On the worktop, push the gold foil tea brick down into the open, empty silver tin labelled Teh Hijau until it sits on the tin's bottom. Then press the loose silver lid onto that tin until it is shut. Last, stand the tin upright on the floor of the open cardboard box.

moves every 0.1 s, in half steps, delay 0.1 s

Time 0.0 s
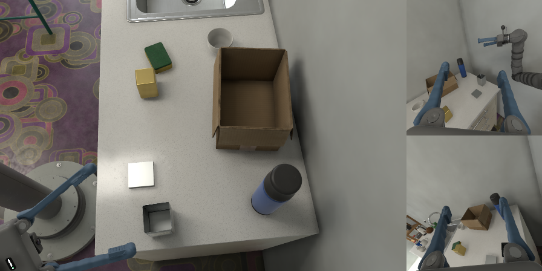C567 R470626273587507548541543420124e406704232 L394623353578507438439532427124e333660465

hold
R504506509502496499500e496512508
R512518525507490496496e491532518
R522536553512482492500e480556531
R531554581516474492500e475578556
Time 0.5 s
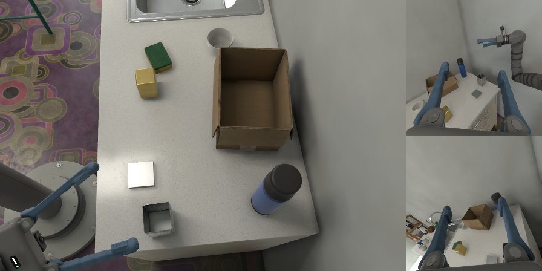C567 R471627275586505551544544422120e406706233 L394623353578507438439532427124e333660465

R531568602517470493500
R528574619515466497495
R519574627510468500500
R511572633505468504497
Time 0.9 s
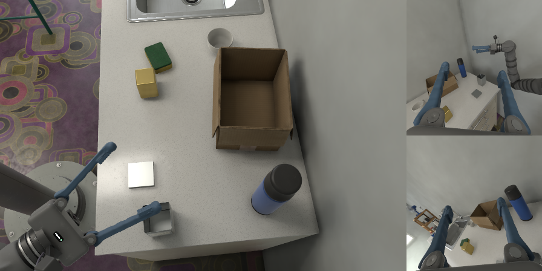C567 R475636288578499563555548432115e402718243 L394623353578507438439532427124e333660465

R503570636498472508500e496532565
R497568638493474512500e504518553
R489564638488478518500e513504540
R482564638483480521495e519492528
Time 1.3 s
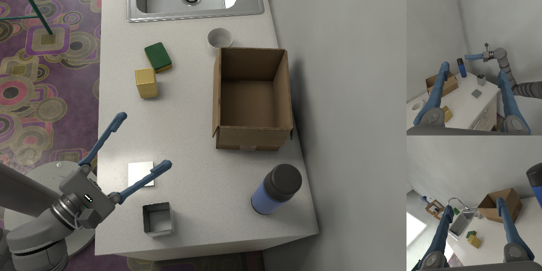C567 R476649312566502575564551443112e401724255 L394623353578507438439532427124e334660465

R474562636480484523500e528480520
R470562637474486525497e539462500
R466560635469488526500e551436475
R462562632466492528497e564408459
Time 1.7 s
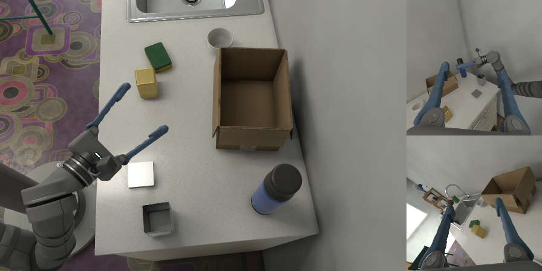C567 R472659335557518580563552443104e404722258 L394623353578507438439532427124e334660465

R457564629464496529500e575386464
R453564624460500530497e583370483
R453566616460502530500e583358509
R455566608457506529497e580354533
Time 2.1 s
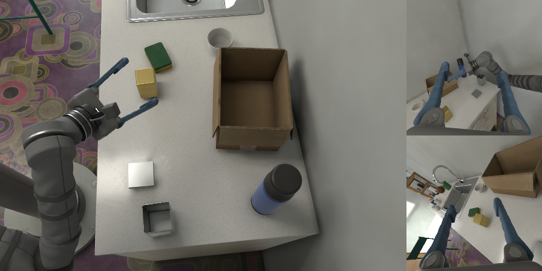C567 R465668356551543575556549434098e415706254 L394623353578507438439532427124e334660465

R456566600456510528500e573352554
R458566591455512523500e562354574
R460566583456516520500e551360589
R463568574455520516500e538368602
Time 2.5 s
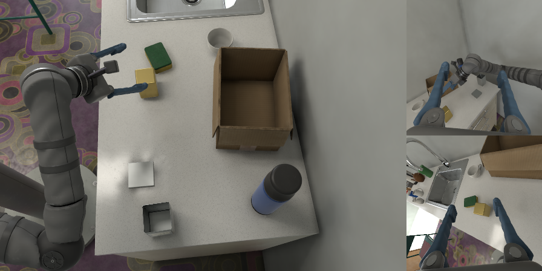C567 R458679372547566559546539420095e428684261 L394623353578507438439532427124e334660465

R466570564455524511500e525376611
R471574553457526508500e513384615
R479574541458530502500e501394613
R487576528461532495500e492404609
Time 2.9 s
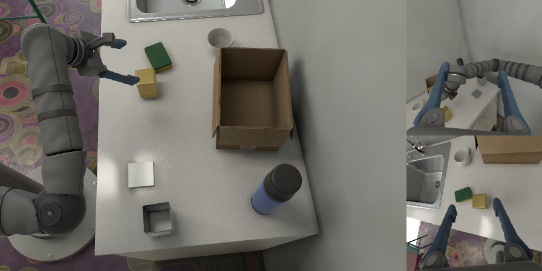C567 R453691383548580535533521408095e433664278 L394623353578507438439532427124e334660465

R494568516467530491500e486424597
R497558507474524491500e485446578
R501538502483516492500e489468551
hold
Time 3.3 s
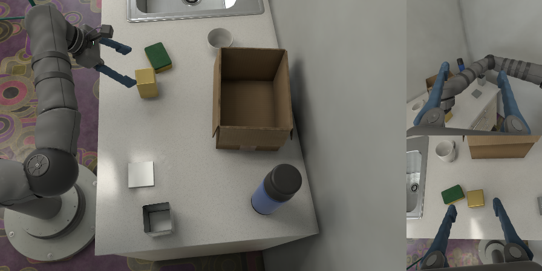C567 R452701386555582513518503402095e431651294 L394623353578507438439532427124e333660465

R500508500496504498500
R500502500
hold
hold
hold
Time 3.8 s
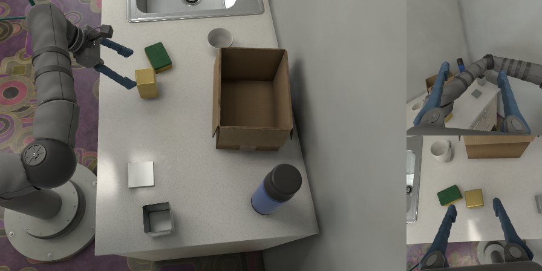C567 R452703385557582509516500401095e430649298 L394623353578507438439532427124e333660465

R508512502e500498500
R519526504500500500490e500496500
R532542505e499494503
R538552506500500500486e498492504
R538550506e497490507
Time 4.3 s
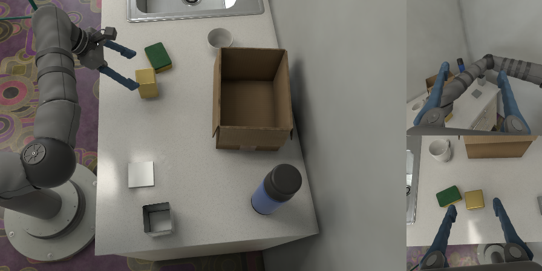C567 R454706386557582509516500401095e430649298 L394623353578507438439532427124e333660465

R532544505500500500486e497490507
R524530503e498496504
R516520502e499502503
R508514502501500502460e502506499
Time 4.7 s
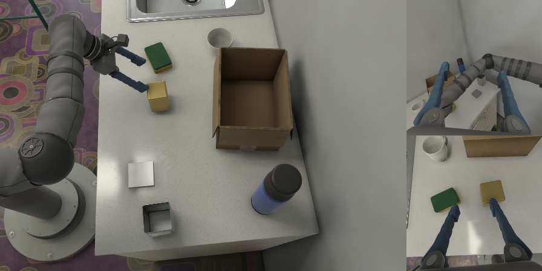C567 R460713387557582508515499401079e430647299 L394623353578507438439532427124e333660465

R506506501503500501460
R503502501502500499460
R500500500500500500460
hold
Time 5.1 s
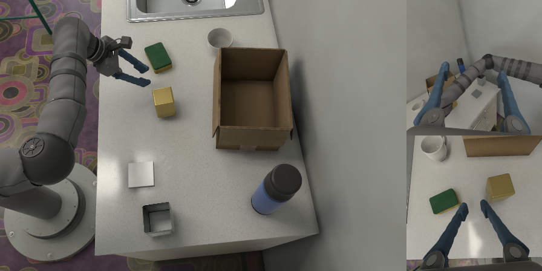C567 R461715387557582509515500401024e430648299 L394623353578507438439532427124e333660465

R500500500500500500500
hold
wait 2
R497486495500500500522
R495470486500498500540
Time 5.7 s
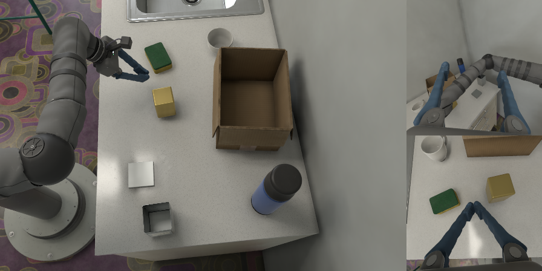C567 R461715387557582509515500401000e430648299 L394623353578507438439532427124e333660465

R501452466500496500540
R510444443500496500540
R523448424500494500540
R531456414500494500540
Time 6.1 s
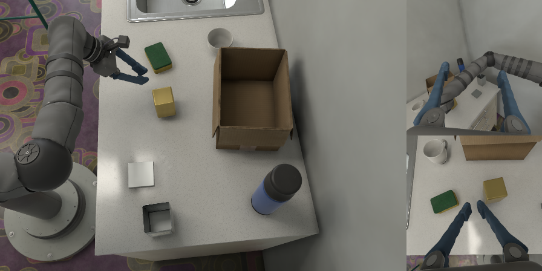C567 R461709383557582510517500401028e430644294 L394623353578507438439532427124e333660465

R532470423498496501540
R526482439498498501534
R516490463498498501500
R508496480
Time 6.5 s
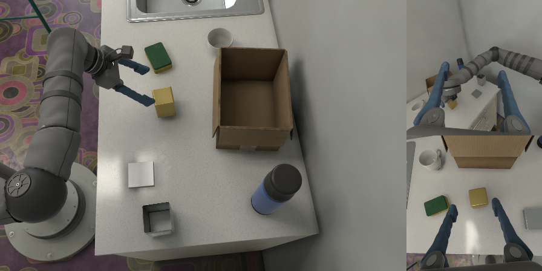C567 R465703370556582511520500402094e431641280 L394623353578507438439532427124e333660465

hold
hold
hold
hold
hold
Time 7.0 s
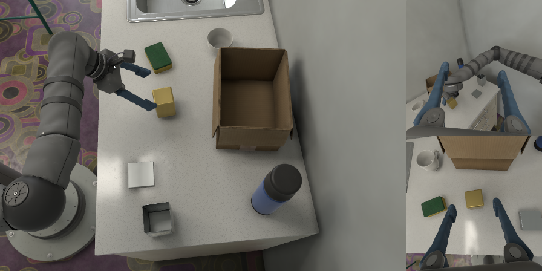C567 R466703368556582511520500402095e431641277 L394623353578507438439532427124e333660465

R509514503
R519528504500500500490
R531546506
R538554506500500500486
R536552507
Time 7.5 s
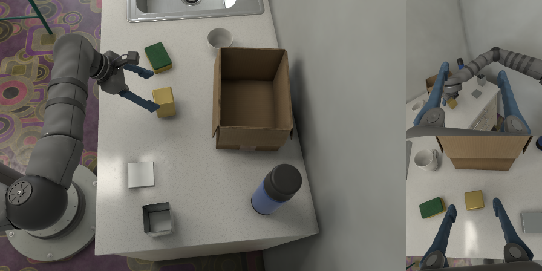C567 R469706368556582511520500402095e431643278 L394623353578507438439532427124e333660465

R531544506502500499484
R522532507
R515522504
R509512503
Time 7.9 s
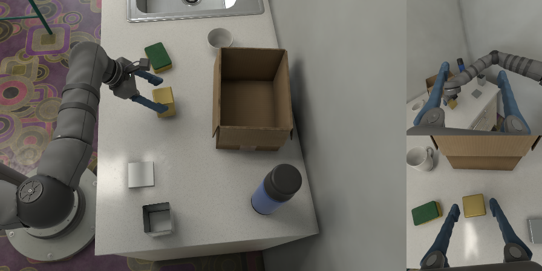C567 R474714369556582511520500402079e432649279 L394623353578507438439532427124e333660465

R506506501500500500500
hold
R500502500500500500460
R498500501500500500460
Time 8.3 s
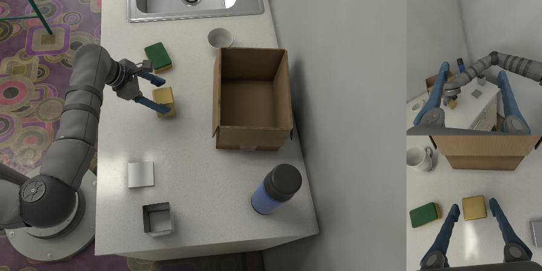C567 R475715370556582512520500402079e432650280 L394623353578507438439532427124e333660465

R497500499500500500460
R500500500500500500460
R500500500500500500490
R500500500500500500490
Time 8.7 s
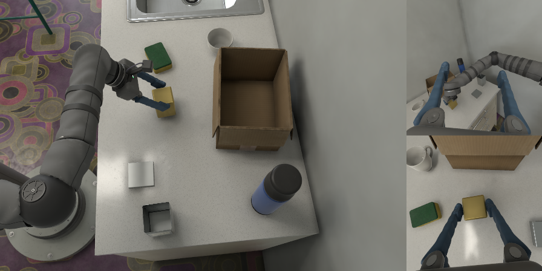C567 R475715370556582512520500402059e432650280 L394623353578507438439532427124e333660465

R500500500500500500490
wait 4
R500480493
R500462483500502500500
R502440460500512500500
R502434438500524500500
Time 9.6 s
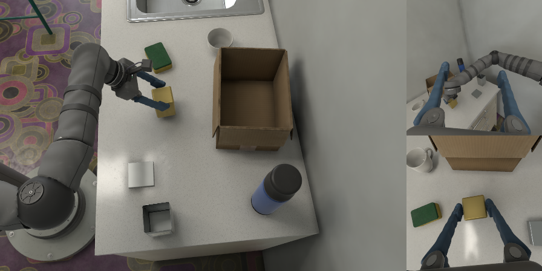C567 R475712368556582511520500402059e432649279 L394623353578507438439532427124e333660465

R502438424500536500500
R499450421500544500500
R502460424498548501500
R501468430498550501500
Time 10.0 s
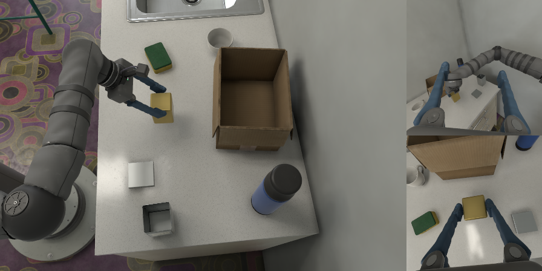C567 R475703357558582501501501400059e431642274 L394623353578507438439532427124e333660465

R500472432498552501500
R499478435498554501500
R499478438499554498500
R500482440499552498500
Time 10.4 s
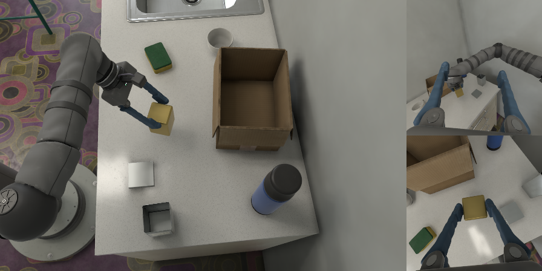C567 R475699346555582485473500404059e430637273 L394623353578507438439532427124e333660465

R500480440499552498500
R498482441498552501500
R500482442498552501500
R498482443500552500500e492470510
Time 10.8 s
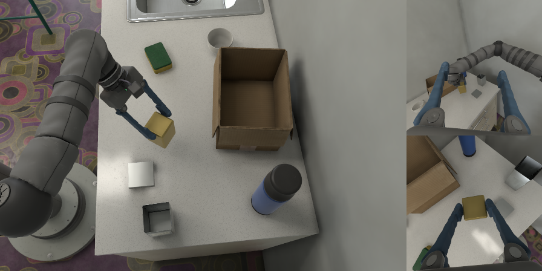C567 R475696337549582470447500415059e429634275 L394623353578507438439532427124e333660465

R497484442500552500500e488464508
R497482442500552500500
R497482442500552500500
R498482441500550500500
